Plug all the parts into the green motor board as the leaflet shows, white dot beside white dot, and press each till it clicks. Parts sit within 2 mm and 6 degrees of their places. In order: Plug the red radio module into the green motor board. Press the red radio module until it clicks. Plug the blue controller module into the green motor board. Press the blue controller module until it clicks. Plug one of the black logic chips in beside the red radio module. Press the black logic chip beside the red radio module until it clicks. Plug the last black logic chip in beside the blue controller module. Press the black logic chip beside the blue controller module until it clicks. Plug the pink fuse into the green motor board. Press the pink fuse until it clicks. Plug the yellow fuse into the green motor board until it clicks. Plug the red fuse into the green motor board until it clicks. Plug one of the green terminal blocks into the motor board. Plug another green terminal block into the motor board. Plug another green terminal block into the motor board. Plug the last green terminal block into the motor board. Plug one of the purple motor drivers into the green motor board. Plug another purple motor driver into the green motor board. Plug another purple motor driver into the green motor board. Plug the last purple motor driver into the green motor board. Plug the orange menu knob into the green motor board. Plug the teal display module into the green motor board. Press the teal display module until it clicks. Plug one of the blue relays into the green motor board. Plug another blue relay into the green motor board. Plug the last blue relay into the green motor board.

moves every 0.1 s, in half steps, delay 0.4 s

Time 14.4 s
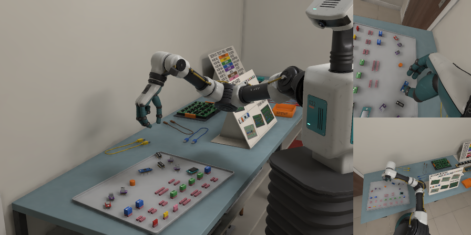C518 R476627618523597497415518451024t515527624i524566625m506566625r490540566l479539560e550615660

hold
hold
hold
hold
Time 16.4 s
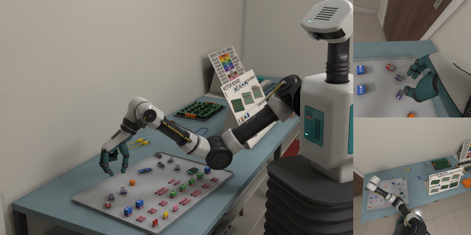C518 R443657571505600493403504476024t515527624i524566625m506566625r490540566l479539560e533647593

R499530489504502504500
hold
hold
hold
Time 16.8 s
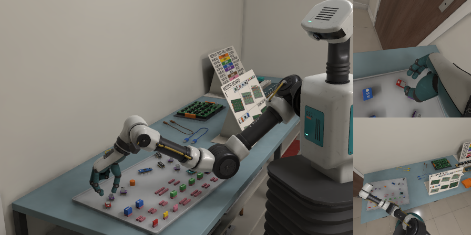C518 R440666562501600500402501480024t515527624i524566625m506566625r490540566l479539560e536647579

hold
R501512501500494500500
R503526503500490500500
R503534503
R503528500499496501500
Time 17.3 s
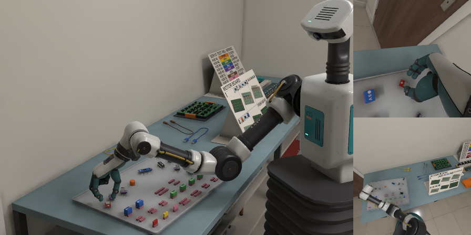C518 R440668561500600501402500480024t515527624i524566625m506566625r490540566l479539560e537648579

R503524500
R503518500
hold
hold
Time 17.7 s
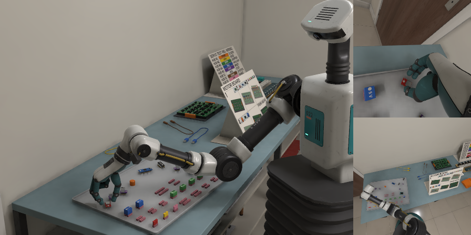C518 R440673562500600500403500476024t515527624i524566625m506566625r490540566l479539560e538650580

R504500498t500504500i500495500m500495500
R504496498
Rt500504500i500495500m500495500
R504496498500500500500t500505500i500495500m500495500
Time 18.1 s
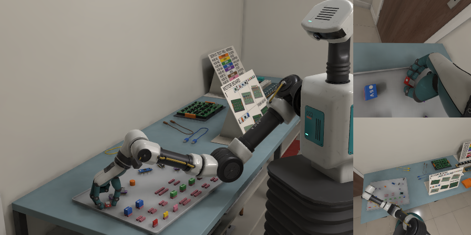C518 R440675562500600500403500476024t515528624i524566625m506566625r490540566l479539560e538650581

R504492498t500505500i500496500
R504488498t500502499i500499499m500499499
R501480499t500504498i499499499m500499498r500500498l500500498
R501470501r500500497
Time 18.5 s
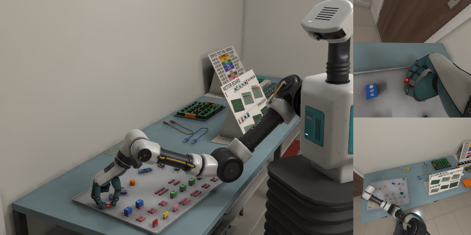C518 R440675562500600500403500476016t515530625i524561626m506561626r490540566l479539560e538650581

R500456506t501507499i499496500m500496500r500500497l501500497
R497444516500502500500m500496500r500500497
R489428533500504497500
R483418552500504494500t500506499r500501498l500501498
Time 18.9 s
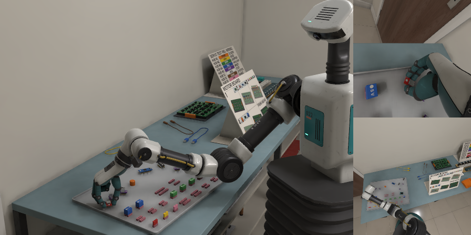C518 R440673562500600500403500476015t515530624i524561625m506561625r490540565l478539558e538650580

R478414569500506494500
R477416579498506496500
R477416585497508494500
R480416587497508494500
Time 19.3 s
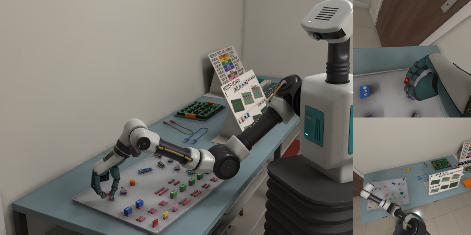C518 R439663566501600500403501477014t515530625i524560626m506560626r490540562l479539556e532645583

R486418590497510494500
R490420591497510494500
R495422592494510495500
R497424592494510495500
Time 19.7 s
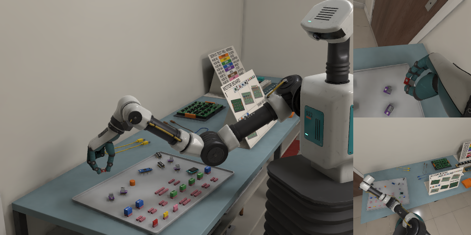C518 R434647581505600498402504481014t515530625i523560626m506560626r490541561l479540555e524634593

R503424595493510496500
R506424595493510496500
R510426599490512496500
R513428596490512496500
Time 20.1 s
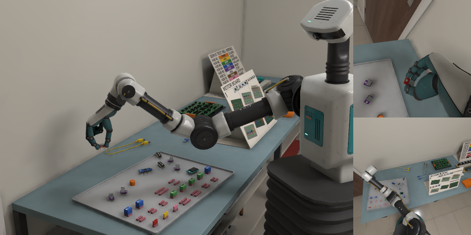C518 R432631601509599494401508488014t515530625i523560626m506560626r490541561l479540555e519623603

R519428598489512498500
R522430598487512499500
R526434599486512498500
R527440595486512498500
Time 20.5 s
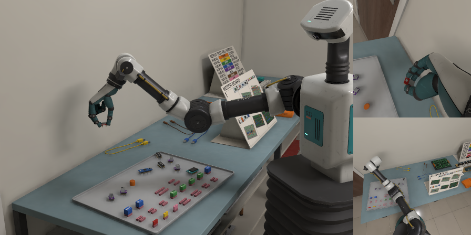C518 R433620617511599488401510494014t515530625i523560626m506560626r490541561l479540555e517612613

R525448585486512498500
R522460568487512499500
R515476540
R508488515
